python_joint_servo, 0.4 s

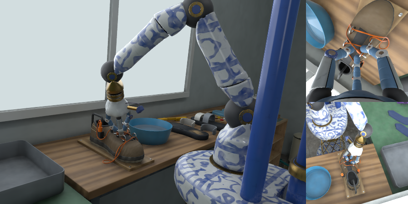R joints -39 25 -7 110 -28 51 -34, 464 146 114, 19 -37 -91, 11 93 -35, 20, tips 0 -16 146, 16 9 147, -16 9 147. Torso joints 500. Base. Camera -271 763 431, 67 -72 -20, -71 -69 9
arm.servo_j([-0.684, 0.444, -0.117, 1.926, -0.490, 0.883, -0.585])
arm.gripper.move(0.020)
arm.move_thumb(0.000, -0.016, 0.146)
arm.move_index(0.016, 0.009, 0.147)
arm.move_middle(-0.016, 0.009, 0.147)
torso.move(0.500)
base.move(0.000, 0.000, 0.000)

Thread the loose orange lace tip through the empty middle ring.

arm.servo_j([-0.690, 0.447, -0.086, 1.874, -0.512, 0.982, -0.705])
arm.gripper.move(0.018)
arm.move_thumb(0.000, -0.016, 0.147)
arm.move_index(0.014, 0.010, 0.147)
arm.move_middle(-0.014, 0.009, 0.147)
